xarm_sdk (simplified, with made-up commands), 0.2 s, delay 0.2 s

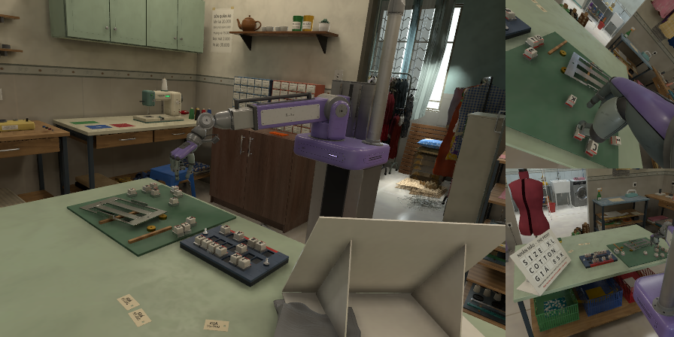R 641 -228 106, 1 1 -100, 100 1 1, 13, tips 15 25 122, 16 70 123, 6 36 87, -9 31 78, -19 32 70. Base. Camera 1357 857 518, -68 -68 -27, -72 69 8
arm.set_servo_cartesian([641.1, -228.2, 106.4, 179.7, -0.4, 90.7])
arm.set_gripper_position(121)
arm.move_thumb(15.0, 24.9, 121.7)
arm.move_index(15.5, 70.1, 122.7)
arm.move_middle(6.4, 36.2, 86.9)
arm.move_ring(-8.6, 31.5, 78.1)
arm.move_little(-18.5, 32.0, 70.2)
base.move(0.0, 0.0, 0.0)

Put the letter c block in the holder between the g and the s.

arm.set_servo_cartesian([618.2, -313.6, 87.3, 179.8, 0.2, 89.6])
arm.move_thumb(15.1, 25.0, 121.8)
arm.move_index(15.4, 70.0, 122.7)
arm.move_middle(6.2, 36.4, 86.0)
arm.move_ring(-8.6, 31.5, 77.9)
arm.move_little(-18.4, 32.1, 70.5)
base.move(-0.2, -0.1, 0.0)
